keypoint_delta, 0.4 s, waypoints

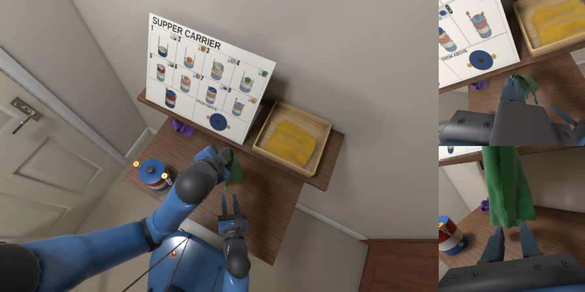R 49 811 136, -8 35 93, 100 0 9, 30. L 25 608 240, 33 71 62, 60 35 -72, 2. Base. Camera 1037, 2 92 40, 100 -2 0

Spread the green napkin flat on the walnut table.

R497506517500500501500500501 L500500500502501498497498504 B500500500
